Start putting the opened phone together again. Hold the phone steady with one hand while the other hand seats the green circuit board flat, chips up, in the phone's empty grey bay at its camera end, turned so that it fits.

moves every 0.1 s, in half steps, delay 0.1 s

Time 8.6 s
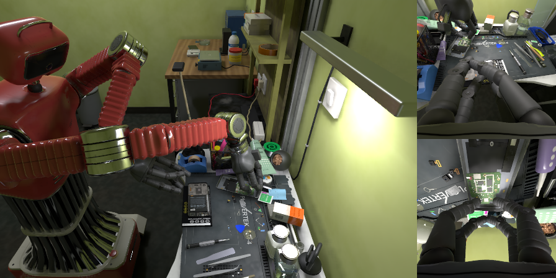C535 R533645396539592490528498596020t518483647i518519646m482506643r482494643e443578356 L474631382586550486486495401000t518476639i518468657m482491655r482509656e430558461

R498466499t501506498i500491497m500502501r500498501 Lt500490490
R500476500 Lt500491492i500511499
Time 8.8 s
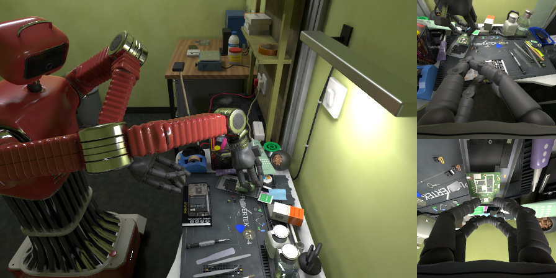C535 R533642396539592490528498596020t519483647i518519647m482507643r482493643e443577356 L473630382586550486486495401000t518476639i518468657m482491655r482509656e429558461

R500482500 Lt500492492i500511500
Lt500491491i500512500
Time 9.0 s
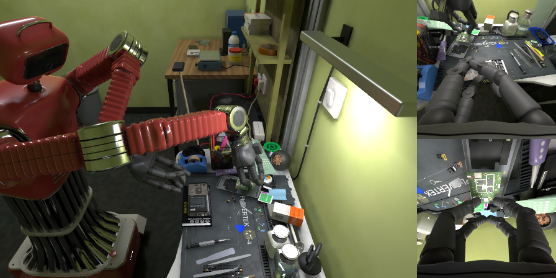C535 R533641396539592490528498596020t519483647i518519647m482508644r482492644e443577356 L474631382586550486486495401000t518476639i518468657m482491655r482509656e429558461

Lt500490490
Lt500491491i500511500
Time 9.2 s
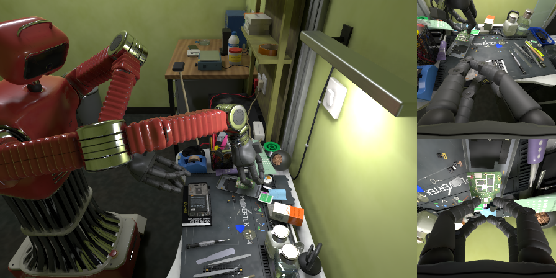C535 R533640396539592490528498596020t519483647i518519647m482508644r482492644e442576356 L474631382586550486486495401000t518477639i518467658m482491655r482509656e429558461

Lt500490491i500511499
R496496501500498500500 Lt500492493i500511499
R487496501500496500500 Lt500490491i500509499
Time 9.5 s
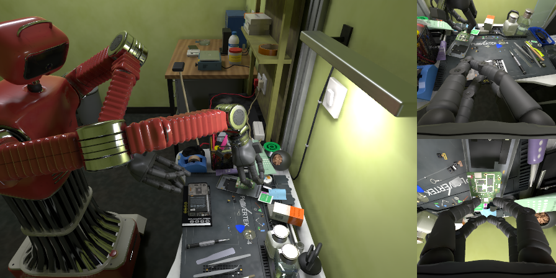C535 R533640396539592490528499596020t519483647i518519647m482508644r482492644e442576356 L473631382586550486486495401000t518477639i518468657m482491655r482509656e430558461

R473496501499492502500e491482479 Lt500491492i500510499
R454496500499486504500e483476462 Lt500490491
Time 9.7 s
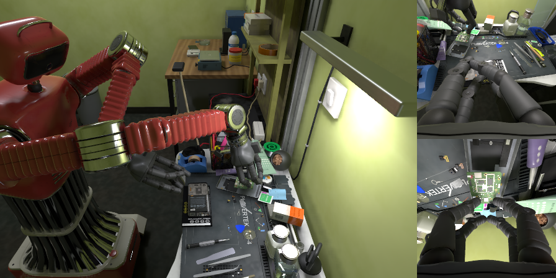C535 R531640396539592491525499597020t519483647i518519647m482508644r482492644e442575354 L474631382586550486486495401000t518476638i518468657m482491655r482509656e430558461

R444496499501482504500e482474453 Lt500491493i500511499
R463494500501488502500e488486468 Lt500490491i500511499e516520511
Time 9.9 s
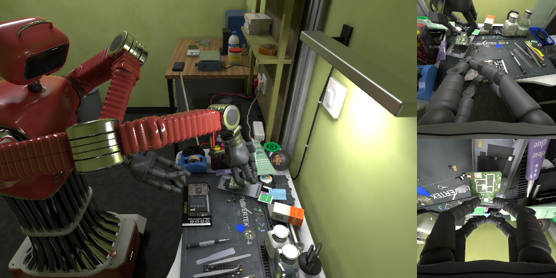C535 R525640396538592494519499598020t519483647i518519647m482508644r482492644e440572349 L474630382586550486486495401000t518476638i518468657m482491655r482509656e429558461

R485496500 Li500512499e531544521
Lt500491492i500511500e537556525
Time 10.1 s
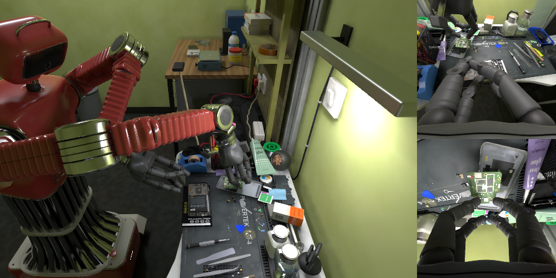C535 R523640396538592495517499599020t519483647i518519647m482508644r482492644e439571348 L473631382585550486486495401000t518476638i518468657m482491655r482509656e433563463

Lt500491491i500512500e532556519
Lt500489489i500511500e530556521
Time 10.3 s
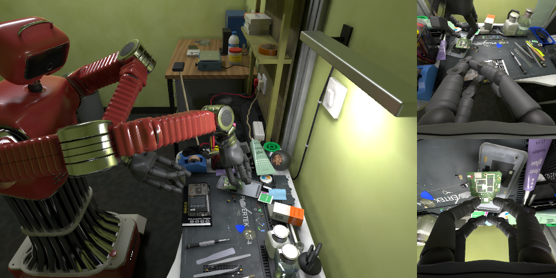C535 R524640396538592495517499599020t519483647i518519647m482508644r482492644e439571348 L473630382585550486486496401000t518476638i518467657m482491655r482509656e436568465

Re502504501 Lt500492492e528560518
R496500501499498502500 Le523558515
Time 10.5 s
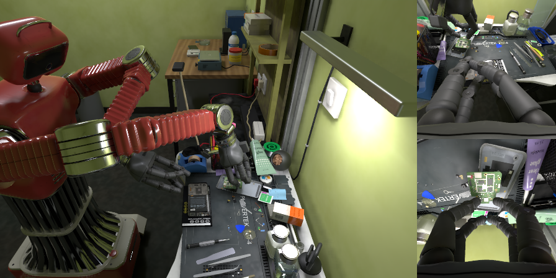C535 R524640396538593494517499599020t519483647i518519647m482508644r482492644e439572348 L474631383585550486486495401000t518476638i518467658m482491655r482509656e439574467

R468494502499488502500 L500500492t500491492i500512499
R434494500501478504500 L502504484t500490492e503524488
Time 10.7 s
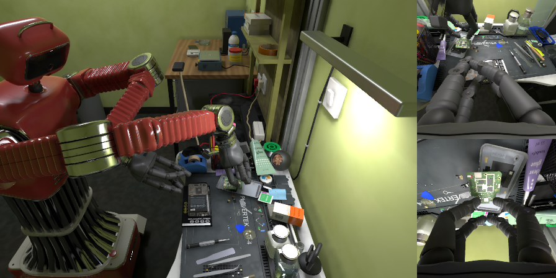C535 R522640397537593495514499599020t519483647i518519647m482508644r482492644e438570346 L474631382585550486486495401000t518476638i518467657m482491655r482509656e440578467

R415496499500474506500 L509516469t500491493
R417498500500474508500t500508497i500488496m500498499r500502499 L516524457t500491492i500511499
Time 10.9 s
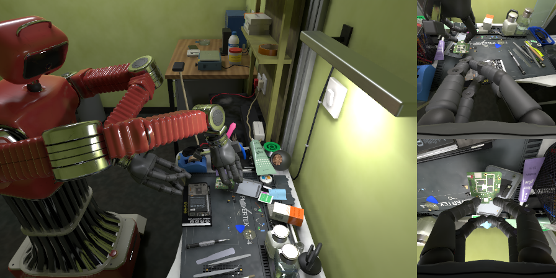C535 R513640396536593499504499600020t519483647i518519647m482508644r482492644e435568340 L475632379585550486486496401000t518476638i518467657m482491655r482509656e440581465

R424500504500476506500t500509496i500486495m500496498r500504498 L517526453i500511498
R434504500501482504500t500511496i500484494m500494497r500506497 L515524452t500493494i500512498e494538461
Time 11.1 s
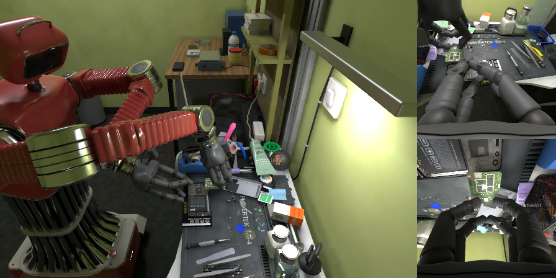C535 R505640397533594502496499600020t519483647i518519647m482507643r482493643e433567334 L477636374585550486486496401000t518475638i518468657m482491655r482509656e439584460

R448508502499490504500t500509497i500486496m500496499r500504499 L513520462t500492493i500513498e497542472
R460510501499494504500t500506498i500491497m500501501r500499501 L509514475t500492493i500511499e499538481
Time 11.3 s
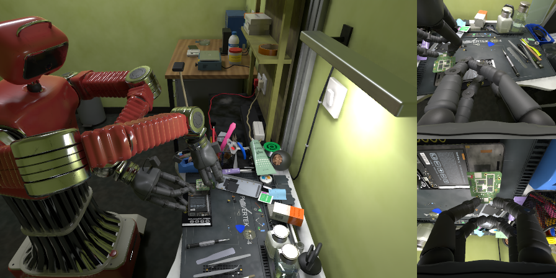C535 R499641397532595503491499600020t519483647i518519647m482506643r482494643e431567331 L478638370585550486486496401000t518475638i518468656m482491655r482509656e439588457

R472506503 L503504488t500494494
R481506501 Lt500493494i500510500
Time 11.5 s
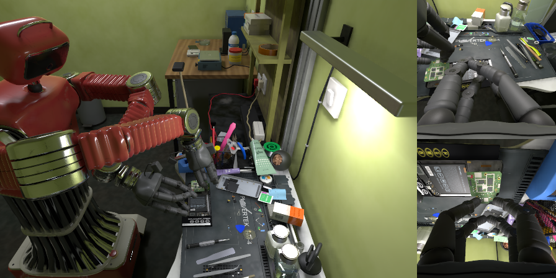C535 R496642397532595504490499599020t519483647i518519647m482507644r482493644e430567330 L479639368585550486486496401000t518475637i518468656m482491655r482509656e439591456

R492502500 Lt500492492
Lt500492493i500513500
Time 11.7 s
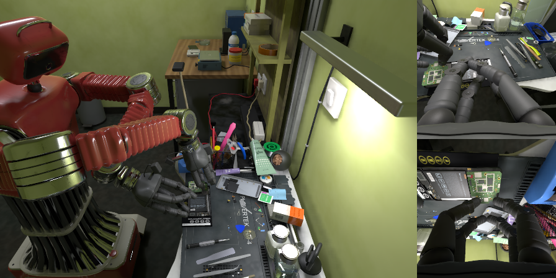C535 R495643397531595504490499599020t519483647i518519647m482508644r482492644e430567330 L479639368585550486486495401000t518475637i518467657m482491655r482509656e439591456

Lt500492492i500510500
Lt500494494i500512500
Lt500493493i500511499
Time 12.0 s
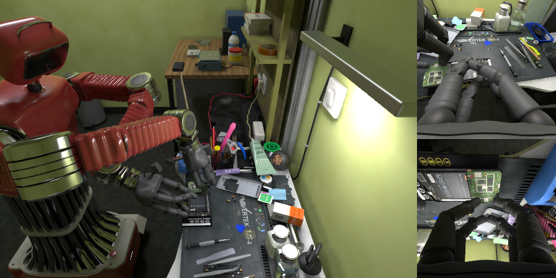C535 R495643397531595504490499599020t519483647i518519647m482508644r482492644e430567330 L479639368586550486486495401000t518475638i518467657m482491655r482509656e439590456

R500500500 L501504498t500492493
R500500500499502502500 L502510499t500493494i500510499
R500502500499502504500 L502514499
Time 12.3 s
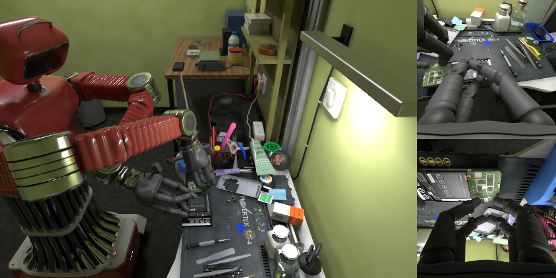C535 R495643397531595504490499600020t519483647i518519647m482508644r482492644e430567330 L479640368586550486486495401000t518475637i518468657m482491655r482509656e439591455

R500502500496502505500 L502510501t500491493i500511499
R500502500496502505500 L498508499i500510499
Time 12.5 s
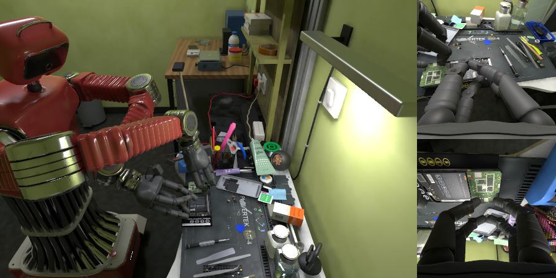C535 R495644397530595503491500600020t519483647i518519647m482508644r482492644e431567331 L480642368586550486486495401000t518475637i518467657m482491655r482509656e439592455

R500502500 L498506499t500493494i500512499
R500504500
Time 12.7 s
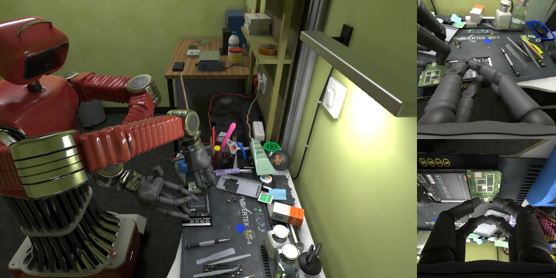C535 R495644397528596501492501600020t519483647i518519647m482508644r482492644e432567332 L480643368586550486486495401000t518474637i518467656m482491655r482509656e439593455

R500506500 Lt500493493i500511500
R500508500 Lt500494494
